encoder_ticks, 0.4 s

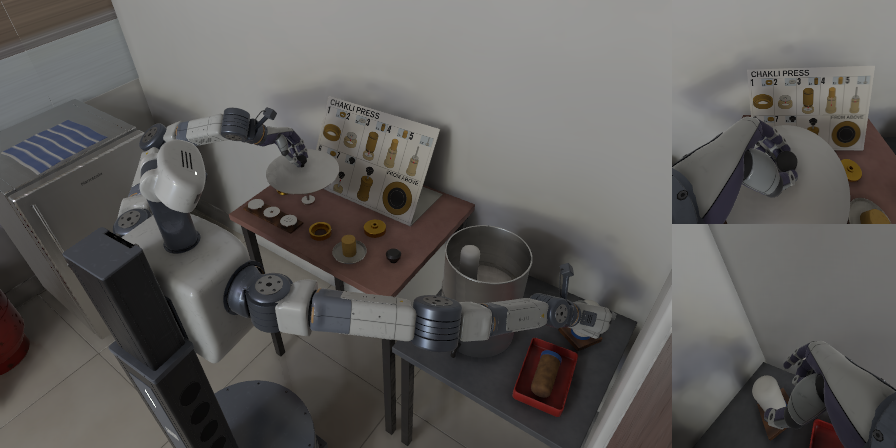R joints 86 68 -120 43 85 -13 94, 626 -779 155, 71 11 -69, 15 -99 0, 45, tips 15 6 124, 15 88 126, 7 44 74, -10 40 66, -22 40 59. L joints 100 40 -69 119 70 -85 104, 517 48 432, 14 -53 -84, -97 -26 0, 25, tips 15 -26 125, 20 -66 125, 4 -65 126, -13 -58 120, -28 -62 110. Torso joints 515. Base. Camera -380 -789 1210, 59 48 -65, 57 -82 -8
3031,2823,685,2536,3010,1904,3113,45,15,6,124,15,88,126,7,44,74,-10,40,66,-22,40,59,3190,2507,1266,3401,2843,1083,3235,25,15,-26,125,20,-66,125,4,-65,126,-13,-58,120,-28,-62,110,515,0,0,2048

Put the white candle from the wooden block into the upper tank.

2887,2710,846,2341,3259,1893,2820,36,15,11,124,15,81,125,7,44,74,-10,41,66,-21,40,59,3191,2507,1267,3401,2844,1082,3235,10,19,-51,116,20,-49,119,5,-57,122,-13,-59,121,-28,-62,110,515,0,0,2048
